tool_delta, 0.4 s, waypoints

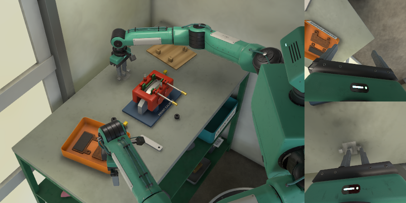R -153 1359 1422, 1 100 0, -57 0 -82, 29. L -128 1212 762, 0 100 0, 3 0 -100, 110. Base. Camera 1415, 0 74 67, 100 0 0

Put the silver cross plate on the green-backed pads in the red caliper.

R490477500500500501500 L500500500500500500500 B500500500
